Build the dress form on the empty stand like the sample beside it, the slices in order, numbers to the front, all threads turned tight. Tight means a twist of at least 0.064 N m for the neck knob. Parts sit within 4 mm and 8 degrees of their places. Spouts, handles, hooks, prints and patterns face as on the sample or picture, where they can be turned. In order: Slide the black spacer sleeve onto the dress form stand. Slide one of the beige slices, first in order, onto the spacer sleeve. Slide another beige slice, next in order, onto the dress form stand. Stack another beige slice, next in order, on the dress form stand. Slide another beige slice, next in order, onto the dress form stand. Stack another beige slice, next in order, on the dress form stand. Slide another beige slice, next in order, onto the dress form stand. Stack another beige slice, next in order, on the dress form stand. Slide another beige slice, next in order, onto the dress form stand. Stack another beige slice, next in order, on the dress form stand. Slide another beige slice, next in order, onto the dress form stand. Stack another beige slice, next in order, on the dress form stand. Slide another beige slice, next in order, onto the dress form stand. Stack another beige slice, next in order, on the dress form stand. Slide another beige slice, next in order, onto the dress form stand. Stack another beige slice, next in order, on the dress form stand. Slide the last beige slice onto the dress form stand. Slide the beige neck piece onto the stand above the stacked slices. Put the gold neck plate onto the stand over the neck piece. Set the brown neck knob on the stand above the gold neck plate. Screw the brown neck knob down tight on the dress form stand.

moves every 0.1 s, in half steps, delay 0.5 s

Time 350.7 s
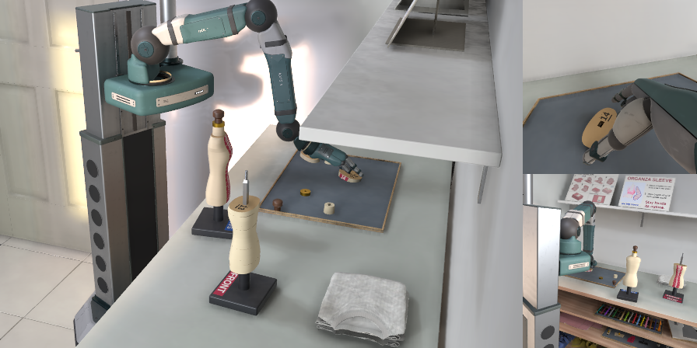C525 R577707712554571546566499425069t515490623i515604624m507543574e504588710

R504492518482470543500t500505500i500495500
R504492516481464541500t500503500i500496500
R506492515480460537500i500497500
R506492515480456533500t500499500i500498500
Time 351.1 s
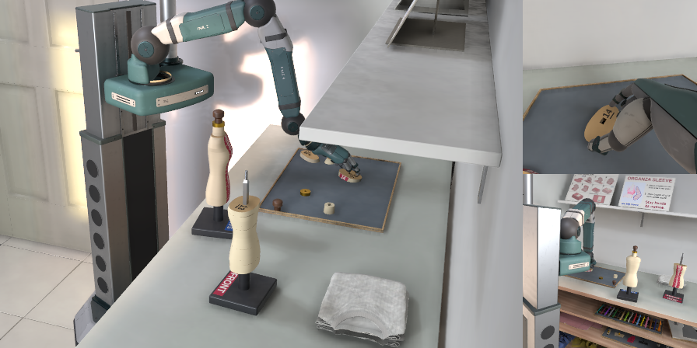C525 R577707714537581545571507430043t516507624i515588626m507543574e502582711

R504496516480452527500t500503499i500495499m500500498
R502498516482448521500t500499500i500499500m499500500
R502498516483448517500t500504500i500496500m500500499
R501498515486450514500t499500500i500502500m500500501
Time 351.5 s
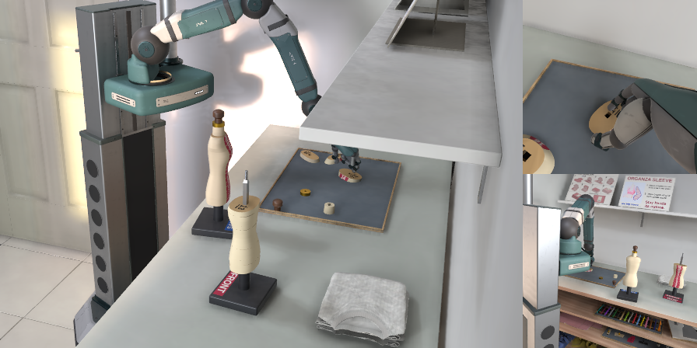C525 R577706717500593537581522446032t515515625i515580626m507543574e501580714

R500500513489456511500
R500500511491468505500i500502500
R498502511494480502500
R494502517498488501500
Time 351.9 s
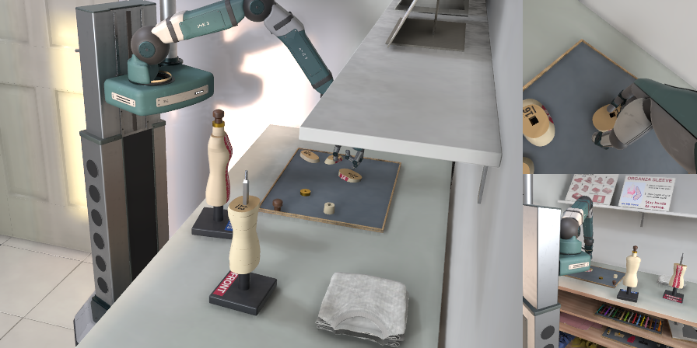C525 R576705720474594521590531470028t516516624i515576625m506543573e503582715

R494504524500494500500
R496510518500496500500
R496518508
R499520503
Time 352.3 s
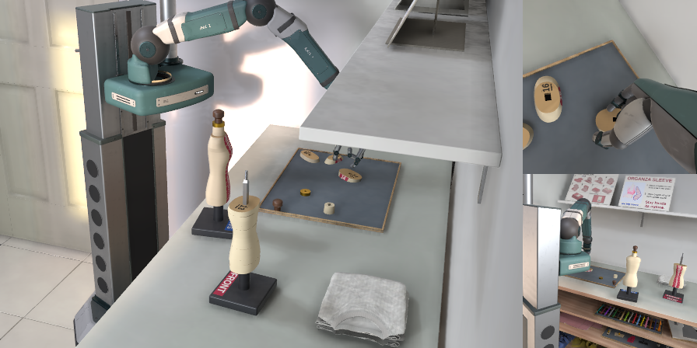C525 R576705722463593502593537497029t515516624i515577625m506543574e504585718

R500516500
R499508496
R495504493500502500500
R493500494
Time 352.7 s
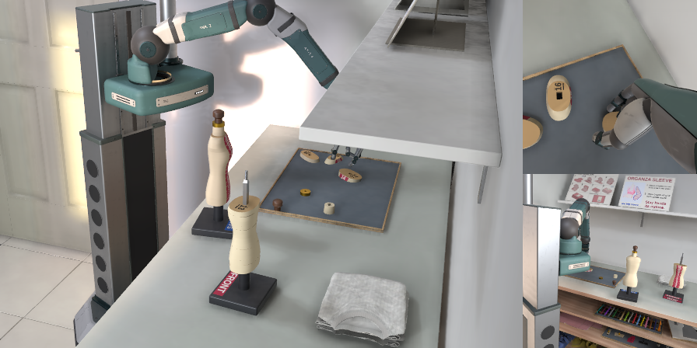C525 R575706725463593499593537502029t515516624i515577625m506543574e504586720

R492500495
R492500495
R492498496
R495486498
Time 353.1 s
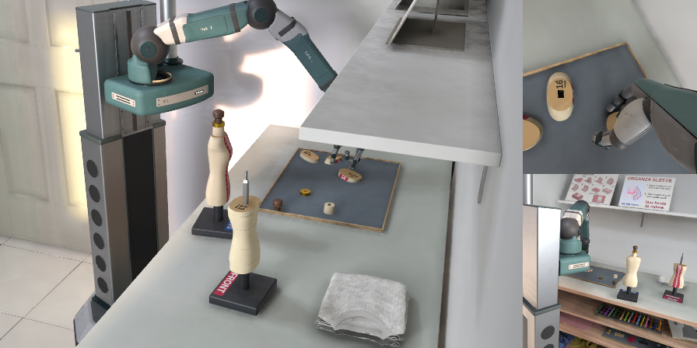C525 R575710725462593499593538503029t515516624i515577625m506543574e505588720

R500476500500502500500t501494500i500506500
R503478497502508499500t501482500i500518500
R504488492504514499500t500475500i500526499
R504496488507528495500t500480499
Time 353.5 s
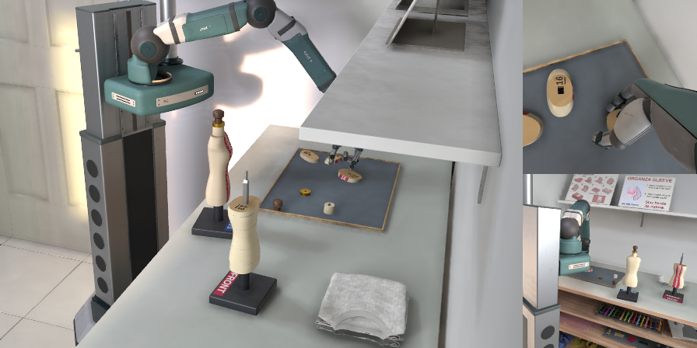C525 R573710724463593499593537502029t515516624i515577625m506543574e504587719

R501498485512542491500
R500500483515550488500
R499500481516552486500
R499500481518552480500
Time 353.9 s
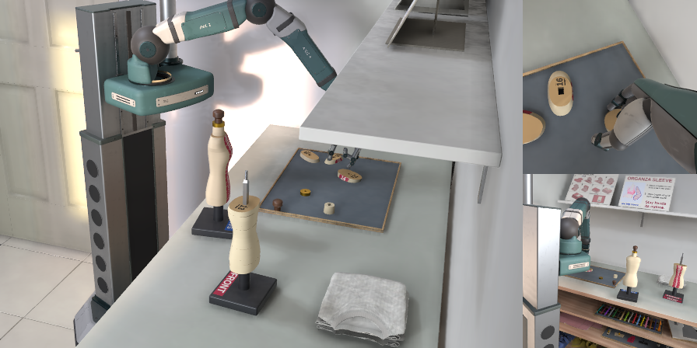C525 R573706724463593501593537500039t515510624i515584626m506543574e503584719

R497502482518550474500
R497502480519546470500
R497502480519542465500
R497504480520538461500
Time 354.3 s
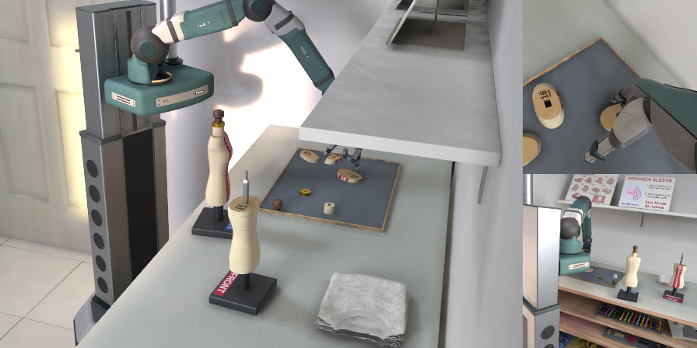C525 R574706722471594517591533477068t515490624i515603624m506543574e503582717

R497508480520534456500
R498510477517528455500
R501508478514522456500
R501508480511514466500
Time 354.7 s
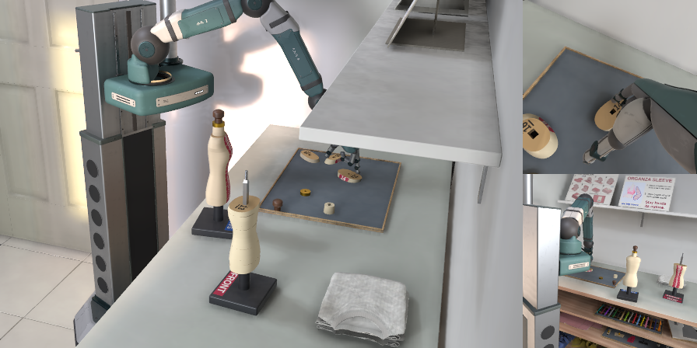C525 R575706718498593536582522448068t515490623i515603625m506543574e501578714

R501506485506510476500
hold
hold
hold
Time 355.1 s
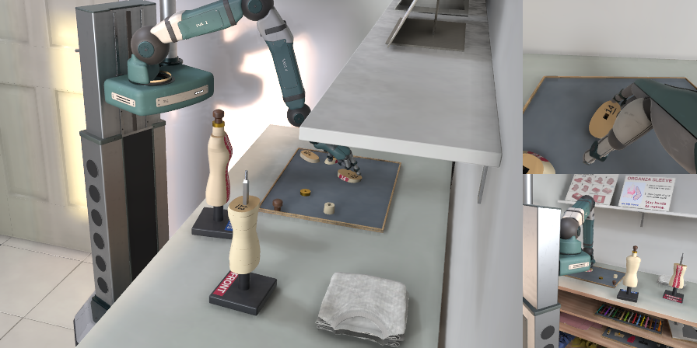C525 R576707714535582545571508430068t515490623i515603625m506543574e502581711

hold
R511502502500500500500
R521504505503500501500
R517512504
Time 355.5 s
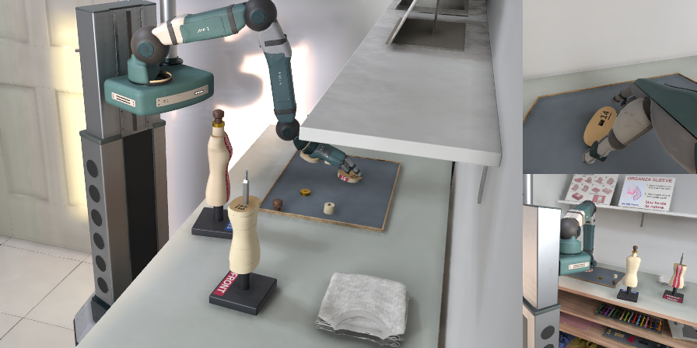C525 R577707711553571546566499425068t515490623i515603625m506543574e504588710

R509520501501500502500
R504520499
R500518500
R500510500
hold
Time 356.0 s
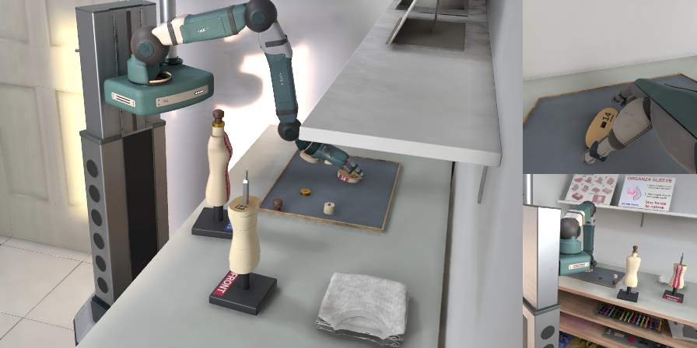C525 R579708712552571547566500425068t515490623i515603625m506543574e505589710

hold
Rt500508501i500494501
hold
Rt500507500i500496500
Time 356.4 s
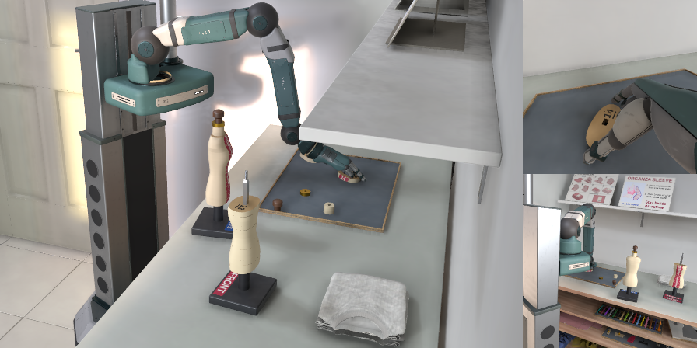C525 R580712712552572547567501425068t515490623i515603625m506543574e506593710

Rt500503501i500502500
Rt500505502i500501500m500500498
R498496501t500507501i500499500m500500497
R498490501t500505501i500497501m500500497
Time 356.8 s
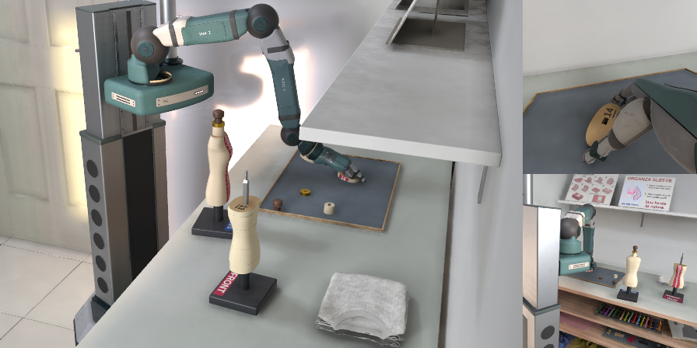C525 R580712712552572547567500425066t515492624i515601625m506543574e506593710

R500482500t500503500i500496501m500500497
R502476499
R500478500m500501498
R500480500
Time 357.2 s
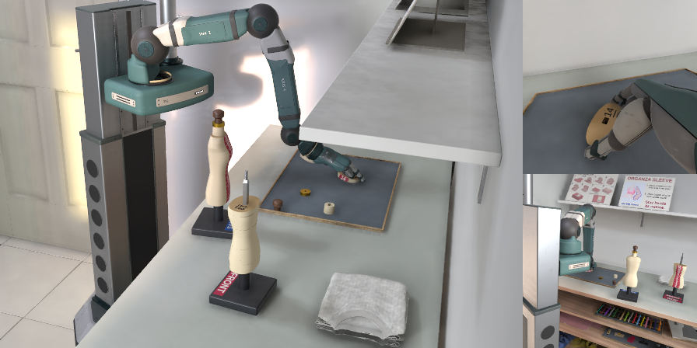C525 R580712712552572547567500425061t515495624i515600626m506543574e506593710

R500488500
hold
hold
R499484498
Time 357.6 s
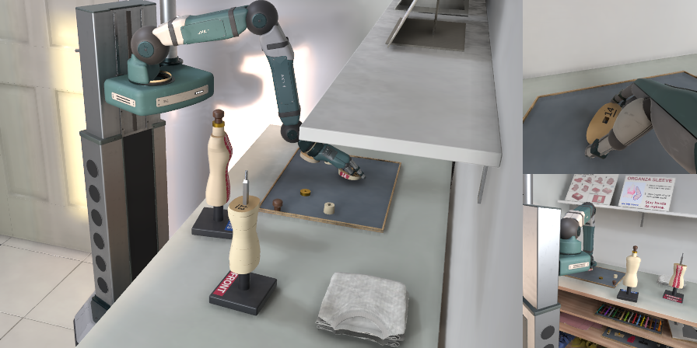C525 R580709712552572547567500425060t515496624i515599626m506543570e505590710

R498466494500502500500
R491446482500504500500
R484434468500506500500
R476430447500510500500
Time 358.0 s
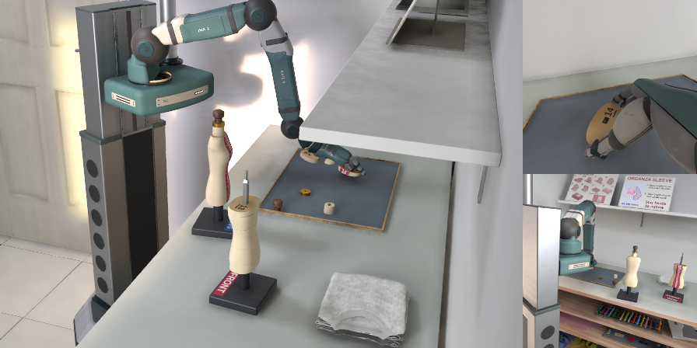C525 R580706712552572547567501425061t515496624i515599626m506544569e504587710

R470432430500514500500
R463438418500516500500
R461446412500518500500
R460454408501520502500
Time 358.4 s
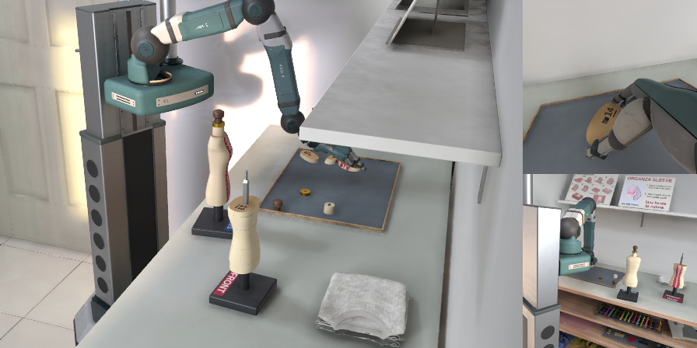C525 R579700710553571546566500424061t515496624i515599626m506544569e502581709

R459460406501520502500
R456462405498520501500
R456460403498520501500
R457460403498520501500
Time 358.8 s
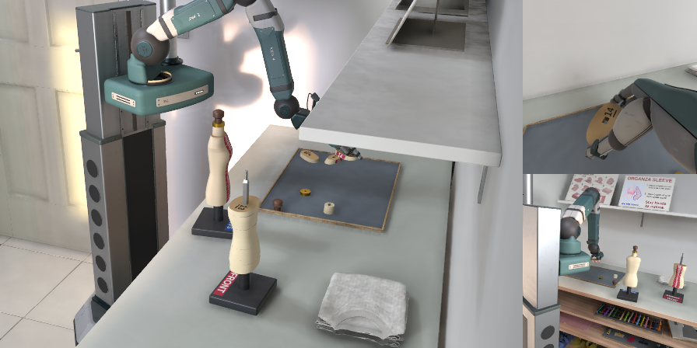C525 R573685696557571541558500419061t515496624i515599626m506544569e494568703

R457460403498520501500
R458460405500520500500
R458460405500520500500
R456460403498520501500
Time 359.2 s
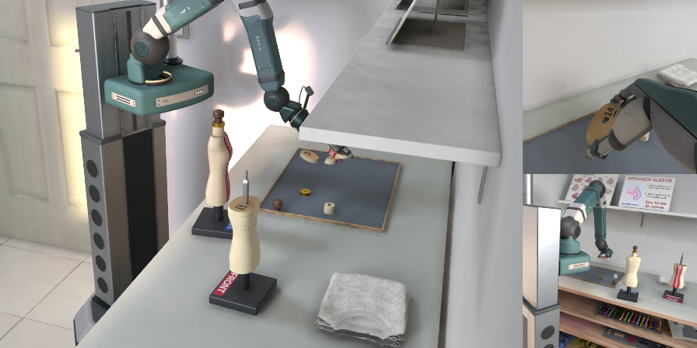C525 R564676677562572532546501411061t515496624i515599626m506544569e485559696

R455460402498520501500
R457462403498520501500
R457460403498520501500
R457460403501520502500
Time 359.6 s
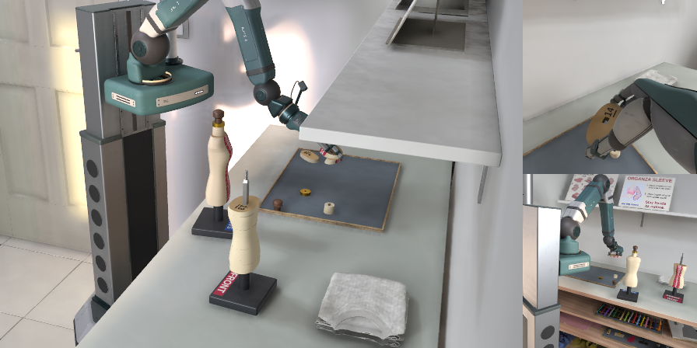C525 R555666654566572521530500405061t515496624i515599626m506544569e473552688

R456460403501518502500
R456460403498518501500
R456460403498518501500
R456460403498518501500
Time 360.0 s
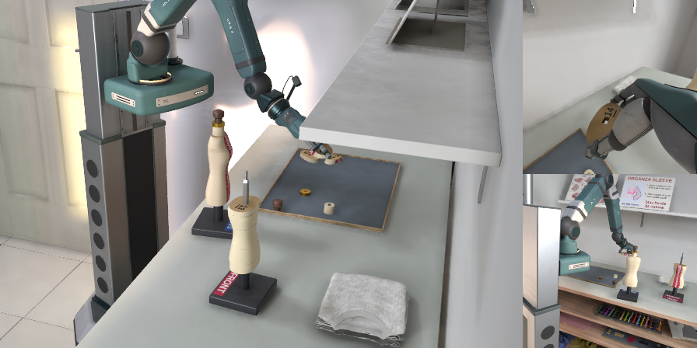C525 R546658633568572511516500401061t515496624i515599626m506544569e465548684

R456460403498516501500
R455460402498516501500
R455460402500516500500
R456460403500516500500
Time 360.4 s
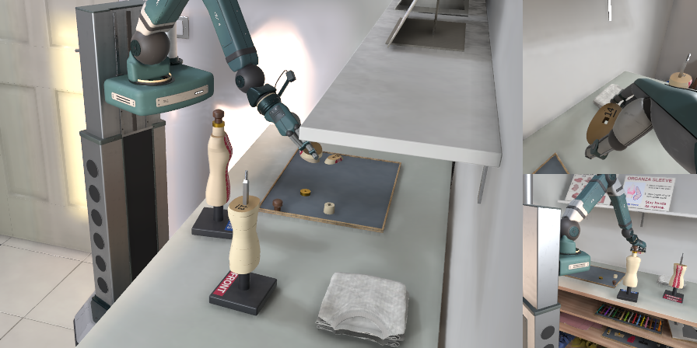C525 R538651615569573503504500400061t515496624i515599626m506544569e459546682

R456462403500516500500
R455464402498514501500
R455466402498514501500
R453472402500514500500
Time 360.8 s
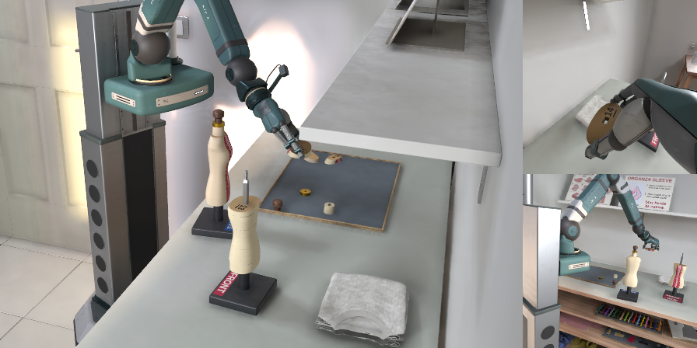C525 R528641592568573493490499400061t515496624i515599626m506544569e453546677

R454476404500514500500
R457484414498512501500
R462492427498510501500
R470498447500508500500
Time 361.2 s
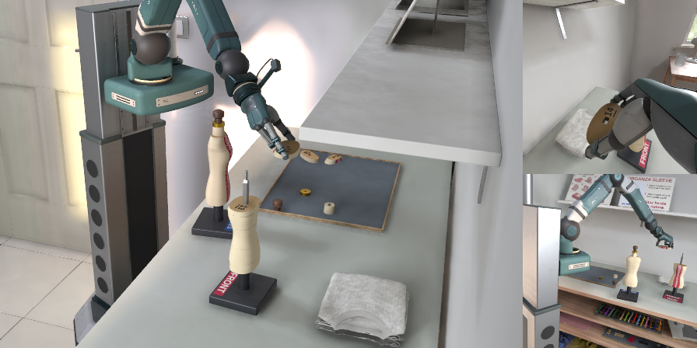C525 R520634574567573486481499402061t515496624i515599626m506544569e451548672

R481502466
R489502483
hold
R498498501497500499500
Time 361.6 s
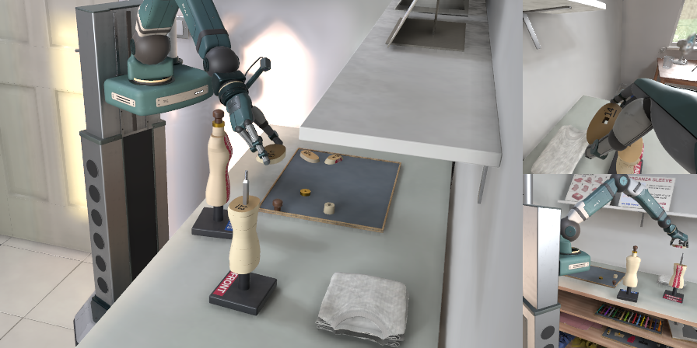C525 R510629552565573480471499404061t515496624i515599626m506544569e449555662

hold
R498500501500500500500
hold
R500500500
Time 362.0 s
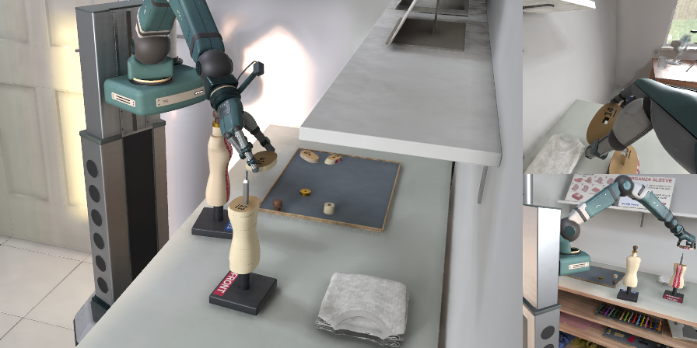C525 R507629546564574478468500405061t515496624i515599626m506544569e449557660

R499500503
R489500511500502500500
R477500519
R467498527500502500500
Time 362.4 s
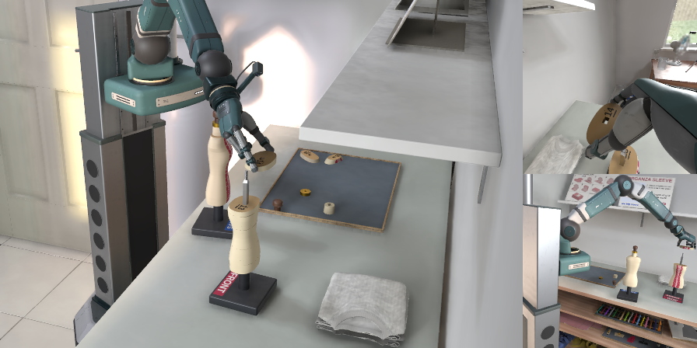C525 R507629546564573477468499405061t515496624i515599626m506544569e448557660

R466502528500504500500
R475514520
R487526511
R495528504
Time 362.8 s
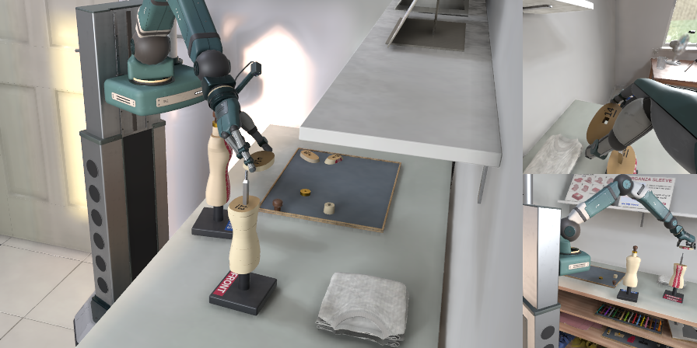C525 R505629547564573477467499405061t515496624i515599626m506544569e448556661

R498526501
R500520500
R500516500
hold
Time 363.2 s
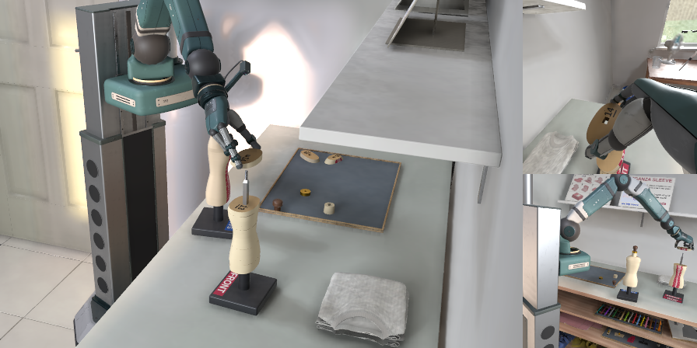C525 R499632552564573476466499406061t515496624i515599626m506544569e445552664

R500502500
hold
hold
R500506500
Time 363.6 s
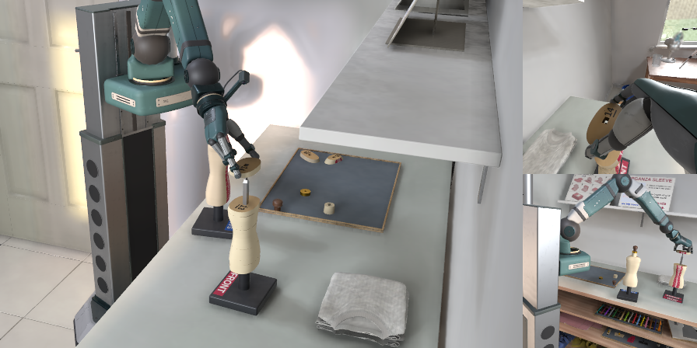C525 R499636552564573476466499406061t515496624i515599626m506544569e446553663

R500514500
R500520500
R500520500
R500520500
R500520500
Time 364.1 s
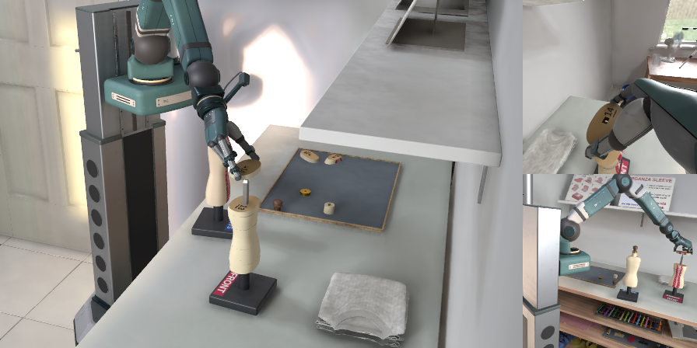C525 R499637552564573476466499406061t515496624i515599626m506544569e446553662

R500524500
R500530500
R500538500
R500542500
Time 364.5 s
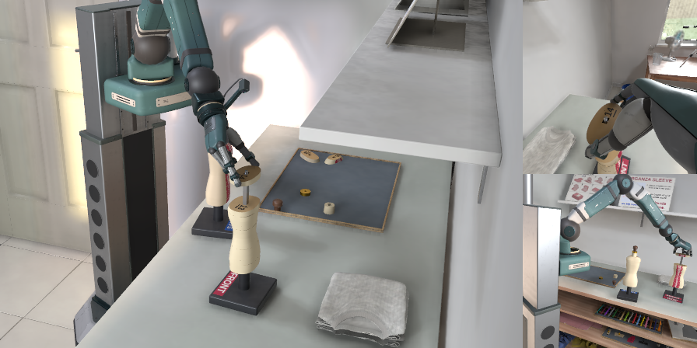C525 R499641552564573476466499406061t515496624i515599626m506544569e446555661

R500538500
R500528500
R498518501
R498512501t500502501i500497501
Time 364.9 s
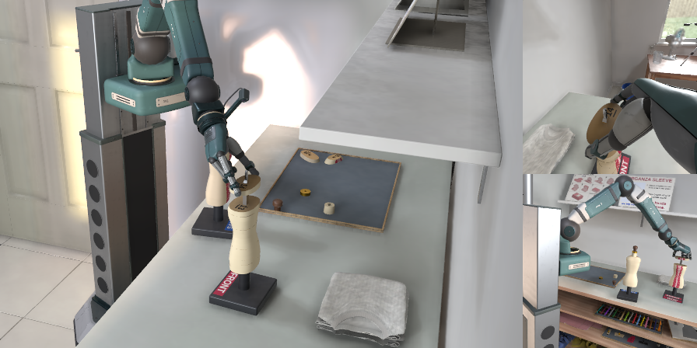C525 R499647552564573476466499406061t515496624i515599626m506544569e447558658

Rt500501500i500499500
R500502500t500499500i500501500
Rt500497500i500503499
Rt500495500i500505499
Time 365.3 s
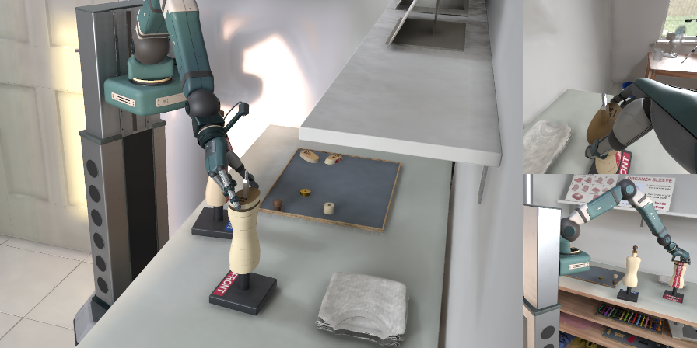C525 R499654552564573476466499406061t515496624i515599626m506544569e448561656

Rt500493498i500506498m500500503
Rm500499504
Rt500498499m500499504
Rm500500503
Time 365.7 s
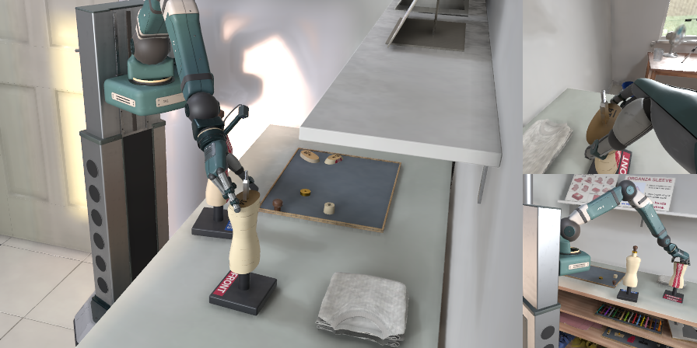C525 R499655552564573476466499406062t515495624i515599626m506544569e448562655

hold
Rt501500500
hold
Rt499500500
